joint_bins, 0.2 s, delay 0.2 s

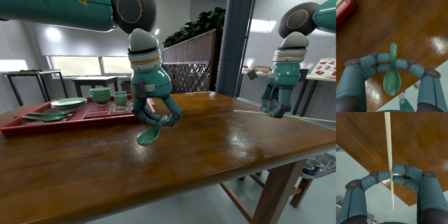R joints 82 71 -53 95 84 -90 61, 538 -306 812, 0 -1 -100, 94 -33 0, 2, tips 0 -12 129, 12 8 130, -12 8 130. L joints 104 48 -78 112 -110 76 -25, 488 21 810, 25 -13 -96, -43 -90 1, 9, tips 0 15 129, 12 -11 130, -12 -11 130. Torso joints 391. Base. Head 0 21. Camera 190 0 956, 94 0 -35, 0 -100 0

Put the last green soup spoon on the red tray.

139 109 124 131 125 121 136 0 128 128 128 128 128 128 128 128 128 128 131 128 127 129 143 176 0 128 128 128 128 128 128 128 128 128 128 128 128 128 128 128
